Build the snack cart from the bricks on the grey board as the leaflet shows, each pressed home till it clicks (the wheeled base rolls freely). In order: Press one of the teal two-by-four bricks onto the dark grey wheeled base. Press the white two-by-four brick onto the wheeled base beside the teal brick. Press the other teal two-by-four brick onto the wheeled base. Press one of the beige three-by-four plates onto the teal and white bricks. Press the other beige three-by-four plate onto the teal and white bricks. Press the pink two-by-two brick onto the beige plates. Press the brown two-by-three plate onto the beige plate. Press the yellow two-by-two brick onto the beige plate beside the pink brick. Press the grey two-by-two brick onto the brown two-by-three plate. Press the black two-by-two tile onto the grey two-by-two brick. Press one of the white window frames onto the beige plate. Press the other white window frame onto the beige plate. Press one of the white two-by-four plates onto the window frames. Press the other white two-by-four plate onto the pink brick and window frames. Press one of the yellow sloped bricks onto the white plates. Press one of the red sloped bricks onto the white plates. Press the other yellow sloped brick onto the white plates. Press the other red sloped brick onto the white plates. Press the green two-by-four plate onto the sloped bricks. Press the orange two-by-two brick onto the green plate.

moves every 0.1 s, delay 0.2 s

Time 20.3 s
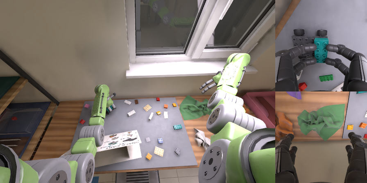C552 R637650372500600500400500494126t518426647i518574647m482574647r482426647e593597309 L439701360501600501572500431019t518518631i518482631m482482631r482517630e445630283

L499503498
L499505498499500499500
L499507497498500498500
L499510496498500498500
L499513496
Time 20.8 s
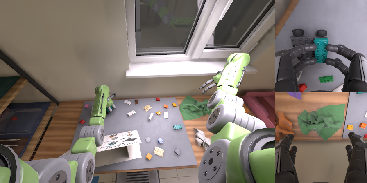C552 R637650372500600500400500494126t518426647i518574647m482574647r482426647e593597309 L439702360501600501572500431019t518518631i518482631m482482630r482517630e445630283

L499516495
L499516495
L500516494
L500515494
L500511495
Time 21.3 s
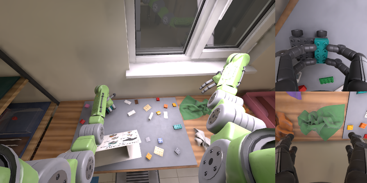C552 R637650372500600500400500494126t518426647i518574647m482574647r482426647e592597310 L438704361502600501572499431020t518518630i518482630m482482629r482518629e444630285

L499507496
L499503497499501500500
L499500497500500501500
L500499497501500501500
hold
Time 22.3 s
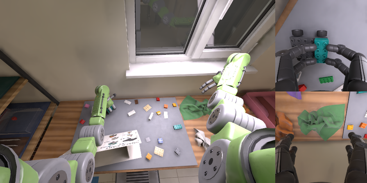C552 R637650372500600500400500494126t518426647i518574647m482574647r482426647e593597309 L439703360501600501572500430019t518518631i518483631m482482630r482517630e445630283

L499501498t500499500i500501500m500501500r500499500
L499500498t500501500i500499500m500499500r500501500
Lt500502500i500498500m500498500r500502500
L499497499
L499493499m500499500r500501500
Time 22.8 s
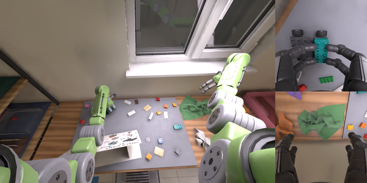C552 R637650372500600500400500494126t518426647i518574647m482574647r482426647e593597309 L439703360501600501572500430020t518518631i518482631m482482630r482518630e445630283

L499490500
L499488499
L505486499500503500500
L517487498500508500500
L527491497500516501500
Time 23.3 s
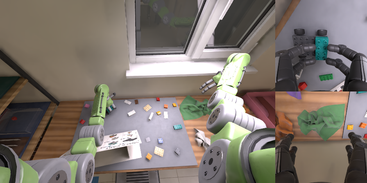C552 R637650372500600500400500494126t518426647i518574647m482574647r482426647e593597309 L439700360501600501572499430023t518520631i518481631m482481630r482519630e445630282

L531494497500528501500
L531496498499538501500
L530497498499542501500
L527498498499542501500
L525500497500542501500
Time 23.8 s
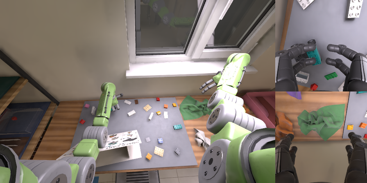C552 R637650372500600500400500494126t518426647i518574647m482574647r482426647e593597309 L452695359500600500540500408023t518520631i518481631m482481630r482519630e450630282

L525500497500542501500
Re500497501 L526501497500542501500e510505501
L527503498501542501500
L527506498501541501500
L527510497501539501500
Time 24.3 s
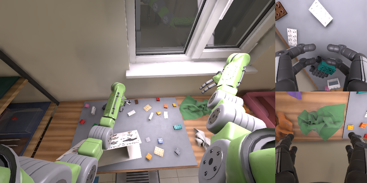C552 R637650372500600500400500494126t518426647i518574647m482574647r482426647e593597309 L466695359497600501464500407023t518520631i518481631m482481630r482519630e456631281

L527514497501534500500
L522516497500524500500
L515515497500512500500
L508511499
hold
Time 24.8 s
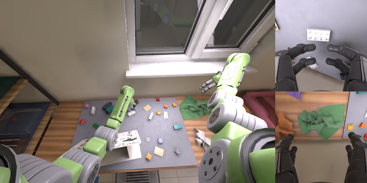C552 R637650372500600500400500494126t518426647i518574647m482574647r482426647e593597309 L480702358497600504416499446023t518520631i518481631m482481630r482519630e461633281

hold
hold
hold
hold
L499500498t500504500i500495500m500495500r500505500
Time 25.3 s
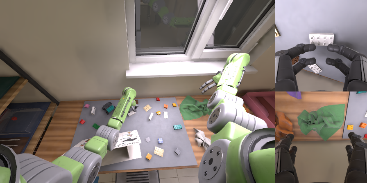C552 R637650372500600500400500494126t518426647i518574647m482574647r482426647e593597309 L483705358497600504414500449023t518520631i518481631m482481630r482519630e462633281

L499501498t500510500i500489500m500490500r500511500
L499502498t500513503i500486503m500486503r500514503
L500502498
L500502498i500494502
L499502498501499499500t500502500
L499505498
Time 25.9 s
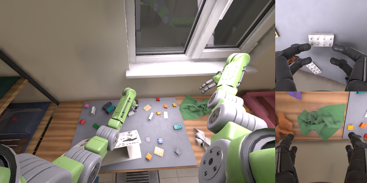C552 R637650372500600500400500494126t518426647i518574647m482574647r482426647e593597309 L483706357497600504414500449048t518532633i518468633m482468632r482532633e462633281

L499507497
L500508498
L500508499
L499506499
L499504498
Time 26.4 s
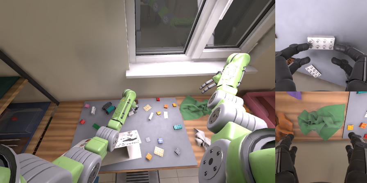C552 R637650372500600500400500494126t518426647i518574647m482574647r482426647e593597309 L483709357498600505415501448052t518534633i518466633m482466633r482534633e462633281

hold
hold
hold
Lt500494498i500505498m500505497r500495497
hold
L498502497t500499499
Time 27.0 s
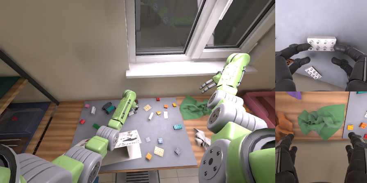C552 R637650372500600500400500494126t518426647i518574647m482574647r482426647e593597309 L483710357498600505415501448052t518534633i518466633m482466633r482534633e462633281

L499501498t500501501i500499500m500504500r500496500
Lt500500501i500502499m500502499r500497499
Lt500497500i500506498m500506498r500494498
Lt500493499i500511497m500509496r500491496
Lm500509497r500492497
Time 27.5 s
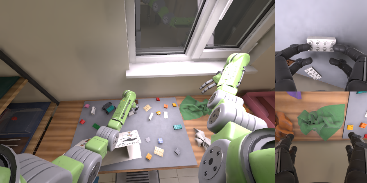C552 R637650372500600500400500494126t518426647i518574647m482574647r482426647e593597309 L483711357498600505415501448047t518532631i518468631m482472630r482527631e462633281

Lt500492496i500513495m500507498r500493498
hold
hold
Lt500492497
L499499498
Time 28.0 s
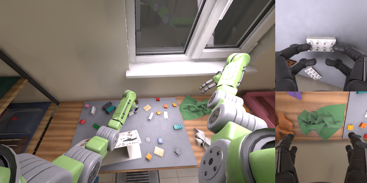C552 R637650372500600500400500494126t518426647i518574647m482574647r482426647e593597309 L483711357498600505415501448047t518532631i518469631m482482627r482517627e462633281

L499498498
L499495498
L499490499
L499487499
L499485499
L499488499
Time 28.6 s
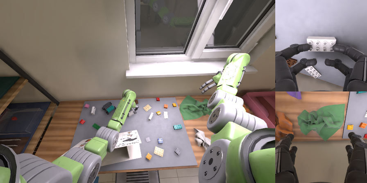C552 R637650372500600500400500494126t518426647i518574647m482574647r482426647e593597309 L483708357498600505415501448047t518532631i518469631m482483627r482516627e462634280

hold
hold
hold
L495494501
L489487503
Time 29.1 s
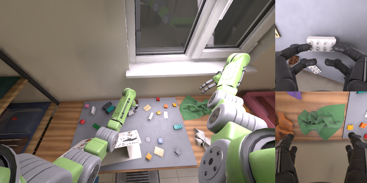C552 R637650372500600500400500494126t518426647i518574647m482574647r482426647e593597309 L483705357498600505415501448047t518532631i518469631m482483627r482516627e462633280

L478477506500498500500
L468469509500496500500
L457466511499494500500
L450468511499492500500
L447478510499491500500
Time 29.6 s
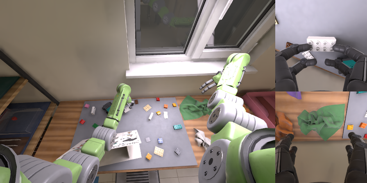C552 R637650372500600500400500494126t518426647i518574647m482574647r482426647e593597309 L472694360498600505417501445047t518532631i518469631m482483627r482516627e459632281

L447490510499492500500
L446504511499492500500
L446514511500492500500
L451518509500494501500
L460516506
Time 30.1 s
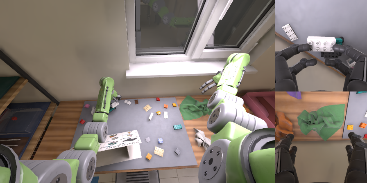C552 R637650372500600500400500494126t518426647i518574647m482574647r482426647e593597309 L445689366498600503426500433047t518532631i518469631m482483627r482516627e449628286

L473511504501499500500
L484507502
L493503500
L497501498500500501500
hold
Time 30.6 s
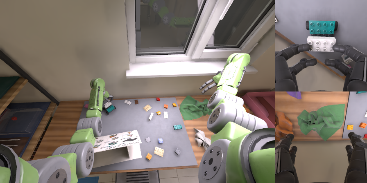C552 R637650372500600500400500494126t518426647i518574647m482574647r482426647e593597308 L430695369498600503429501430047t518532631i518469631m482483627r482516627e442626291

L500499499
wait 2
L500500499
L501500498
L501501498501499499500
L501502499
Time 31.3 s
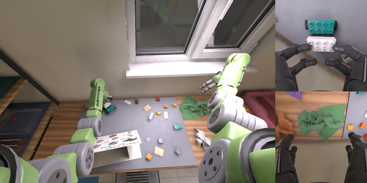C552 R637650372500600500400500494126t518426647i518574647m482574647r482426647e593597308 L429696369497600502429500430047t518532631i518469631m482483627r482516627e442626291

L500505499
L499508499
L499510498
L499509499
L499505499
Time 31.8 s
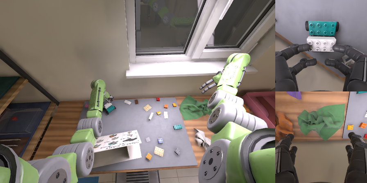C552 R637650372500600500400500494126t518426647i518574647m482574647r482426647e593597309 L430698369498600503430501429047t518532631i518469631m482483627r482516627e442627291

hold
hold
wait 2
L500500498
L500500497500500501500
L500500497
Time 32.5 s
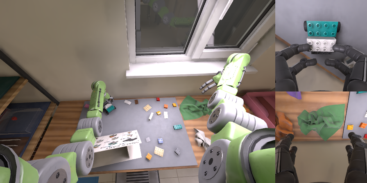C552 R637650372500600500400500494126t518426647i518574647m482574647r482426647e593597308 L430701369498600503430501429047t518532631i518469631m482483627r482516627e442627291

L500500497
hold
L500501498
hold
L499502499
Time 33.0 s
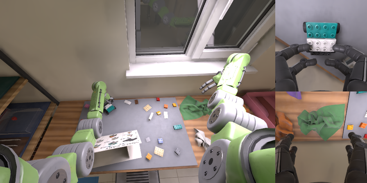C552 R637650372500600500400500494126t518426647i518574647m482574647r482426647e593597308 L430701368497600503430500429047t518532631i518469631m482483627r482516627e442628290

L499502499
L499503498
L500505498
L500508497i500512496
L500510496
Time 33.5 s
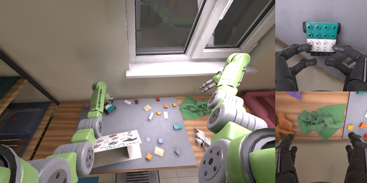C552 R637650372500600500400500494126t518426647i518574647m482574647r482426647e593597309 L430702368497600503430500429047t518532631i518469631m482483627r482516627e442628290

L500513496
L500515496
L500516495
L500515495
L500514495
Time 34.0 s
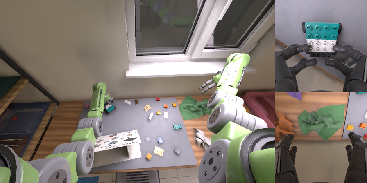C552 R637650372500600500400500494126t518426647i518574647m482574647r482426647e592597310 L430704370497600503429501429048t518532629i518469629m482483627r482516627e442627292

L500510495
L500506496
L499502497
L499498498
hold
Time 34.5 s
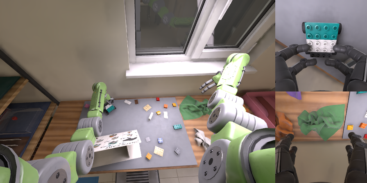C552 R637650372500600500400500494126t518426647i518574647m482574647r482426647e592597310 L430703369498600503429500429047t518532629i518468629m482483627r482516627e442627292

L500499498
hold
hold
hold
hold
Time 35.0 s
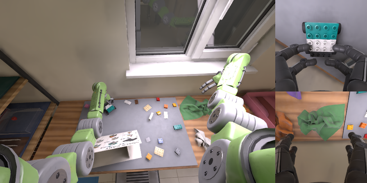C552 R637650372500600500400500494126t518426647i518574647m482574647r482426647e593597308 L430703368497600503430500429047t518531631i518469630m482483627r482516627e442628290

hold
hold
hold
hold
hold
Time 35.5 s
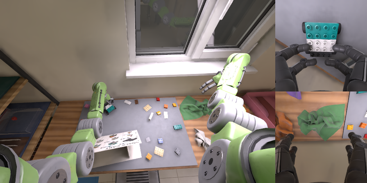C552 R637650372500600500400500494126t518426647i518574647m482574647r482426647e593597308 L430703368497600503430500429047t518531631i518469630m482483627r482516627e442628290

hold
hold
hold
hold
hold
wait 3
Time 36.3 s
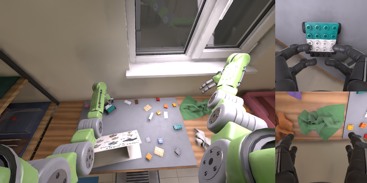C552 R637650372500600500400500494126t518426647i518574647m482574647r482426647e593597309 L430703368497600503430500429047t518531631i518469630m482483627r482516627e442628290

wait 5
Re500498501
Re500498501
Re499483500
Re499477500
Re499470500
Re498463499 Lt500492498
R494499495t500506500i500494500m500494500r500506500e495465496 Lt500496498i500506498
R488498491t500512500i500489500m500489500r500511500e493517495 Lt500501500i500500501
R475499481t500511500i500489500m500489500r500511500e484538488 Lt500501501i500499501m500499500r500501500
R462500470t500509499i500489499m500489499r500511499e478549480 L499499499t500502503i500498502m500498500r500502500
R453499464500499500500t500506500i500489500m500489500r500511500 L499496498t500502505i500496504m500497500r500503500
R448499460501498501500t500505500i500489500m500489500r500511500 L499493499t500504506i500495505m500496500r500504500
R445499457500498501500t500506500i500488500m500488500r500512500e457490451 L499490499t500509512i500491511m500485509r500515508e501508500
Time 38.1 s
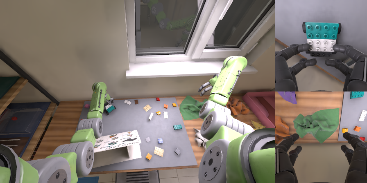C552 R624652361501600501400501494100t518441647i518557647m482557647r482443647e584617300 L430704368497600503430500429050t518533633i518467632m482481627r482518627e442628290

R443499453497498502500t500507500i500489498m500489498r500511498e459492452 L499488499t500511511i500492512m500479518r500521518e501520497
R435501447495498503500t500508500i500489493m500489493r500511493e454488445 L500482498t500507508e501517497
R417508433496497504500t500508500i500488487m500488487r500512487e441495426 L501478500t500501502i500499503m500489509r500512510e500508501
R400524419497496503500t500508498i500495493m500495493r500505493e430512410 L500477499t501500500m500496503r500505503e500504502
R387544408498495503500t500509494i500496493m500496493r500504493e419521391 L499474498t500499499m500498501e500502503
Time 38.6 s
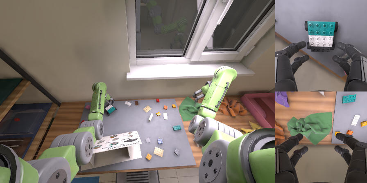C552 R616657356502600506400503492074t518450647i518541643m482541643r482459643e578627292 L431701369497600504430501429072t518544646i518456646m482460644r482539643e443632290

R378568401498494503500t500509491i500498497m500498497r500502497 L499478498t500498499
R384587404498494503500t500505494e421567389 L498485498t500500499e500491504
R421587430498495502500t500504494e441489403 L497491497e500504504
R460584463499496502500t500503495e468475440 Lt500501500e500509502
R486564490t500506499i500492497m500492497r500508497e488515475
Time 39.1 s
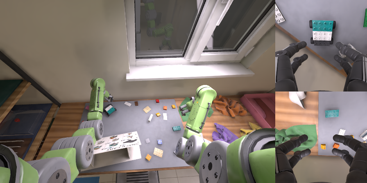C552 R588679334501600505401502487055t518463638i518534634m482534634r482466634e560642270 L430693368497600503430500429069t519542645i518457645m482458645r482542645e443630289

R496552498t500499501i500500499m500500499r500500499e496523491 Le501511503
R497538497t500501500i500499500m500499500r500501500e497518493 Le501499501
R497522497501500500500t500499497i500504501m500504501r500496501e498506494
R498510496
Re500448499
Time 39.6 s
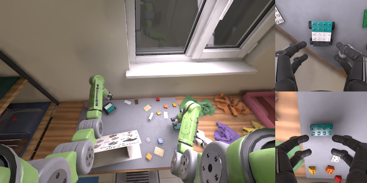C552 R581703328499600504401500485050t518466636i518532633m482532633r482468633e552648253 L430686368497600502430500429070t519543645i518457645m482458645r482542645e442629289

Re500448501
R500500500e501448501 L500499501
Re500448501
Re500448501
Re500448501
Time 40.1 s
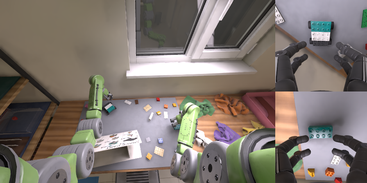C552 R581705328499600505401500485052t518466633i518534633m482534633r482466633e552648254 L431686369497600503430500429070t519543645i518457645m482458645r482542645e443627290

Re500448501
Re500448501
Re501501501
R499499498e500501500
Re500447500
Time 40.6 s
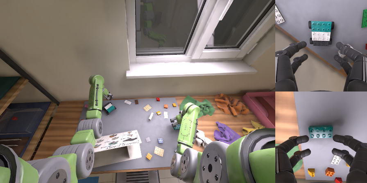C552 R581705328499600505401500485052t518466633i518534633m482534633r482466633e552648254 L431686369497600503430500429070t519543645i518457645m482458645r482542645e443628290

Re500447501
R500499499e501447501
Re501447501
Re501447501
Re501447501
Re501447501
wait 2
R500505499
R500512500
R501513500
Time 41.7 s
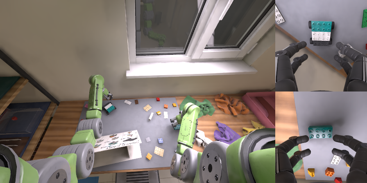C552 R581705328499600505401500485052t518466633i518534633m482534633r482466633e552648253 L431686369497600503430500429070t519543645i518457645m482458645r482542645e443627290

R500511499501500500500
R500507499
R500504499
R500502499
R500502499i500500501
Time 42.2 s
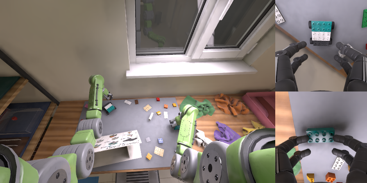C552 R581710328499600505401500485052t518466633i518534633m482534633r482466633e552648253 L431686369497600503430500429070t519543645i518457645m482458645r482542645e443627290

hold
hold
Rt500506498i500495499m500495498r500505498
Rt500505498
hold
Rt500499501i500501500m500497499r500503499
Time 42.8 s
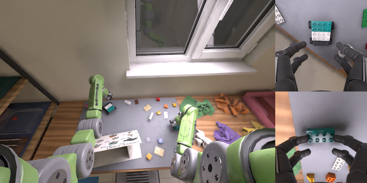C552 R581711328499600505401500485050t518467632i518533632m482533633r482467633e552648253 L431686369497600503430500429070t519543645i518457645m482458645r482542645e443627290

Rt500500501i500499500
Rt500503500i500494499m500494498r500506498
Rt500506499i500490497m500490496r500510496
Rt500507498i500489496m500490496r500510496
Rt500508497i500488495m500492497r500508497
Rt500509496i500487495m500495499r500505499
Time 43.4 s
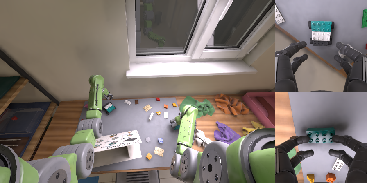C552 R581711328500600505401500485047t518468632i518531631m482524629r482476629e552648253 L431686369497600503430500429070t519543645i518457645m482458645r482542645e443627290

hold
hold
R500499499
R500498499
R500495499
R500490499
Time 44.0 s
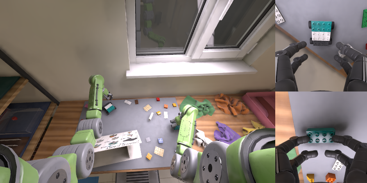C552 R581711328499600505401500485047t518468631i518531631m482515626r482485626e552648253 L431686369497600503430500429070t519543645i518457645m482458645r482542645e443627290

R500486499
R499485499
R499489499
R500495499
hold
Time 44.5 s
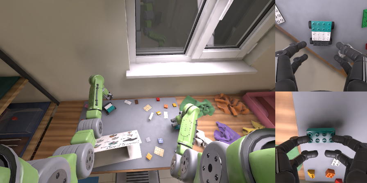C552 R581706328500600506401500485047t518468632i518531631m482515626r482485626e552648253 L431685369497600503430500429070t519543645i518457645m482458645r482542645e443627290

hold
R500499499
R500494499
R500486499
R500472499
